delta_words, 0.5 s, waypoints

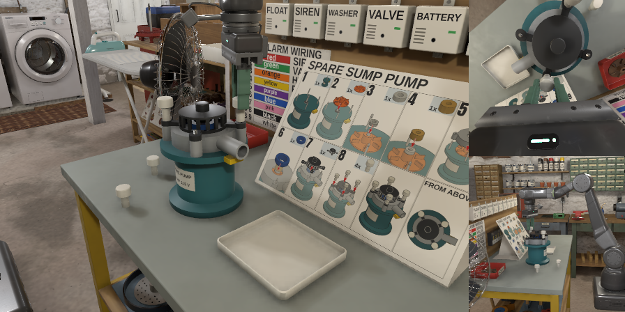R 10 182 660, 0 100 0, -24 0 97, 28. Base. Camera 396, 0 41 91, 100 1 0

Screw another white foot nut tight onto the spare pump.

R down 1 cw 47 close 28 B500500500
